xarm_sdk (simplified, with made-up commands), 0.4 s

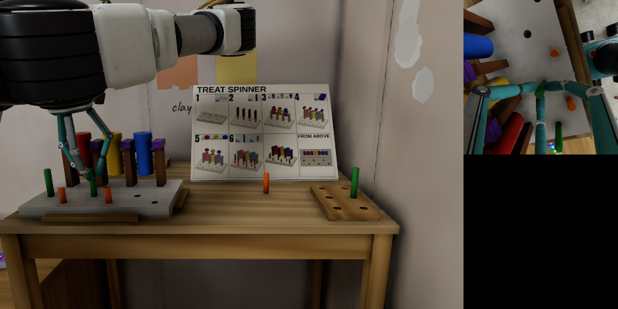R 334 -64 80, 12 -10 -99, -70 70 -16, 14, tips 0 -14 198, 11 6 199, -12 7 199. Camera -298 -439 287, 97 9 -24, 9 -100 -1
arm.set_servo_cartesian([333.9, -63.8, 79.8, -171.0, 0.6, -135.1])
arm.set_gripper_position(68)
arm.move_thumb(0.0, -13.5, 198.3)
arm.move_index(11.0, 6.4, 198.9)
arm.move_middle(-12.3, 6.7, 199.1)

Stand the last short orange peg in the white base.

arm.set_servo_cartesian([333.6, -63.4, 107.8, -171.0, 0.6, -135.1])
arm.set_gripper_position(130)
arm.move_thumb(0.0, -19.1, 198.8)
arm.move_index(17.8, 10.2, 198.9)
arm.move_middle(-16.9, 9.5, 199.1)
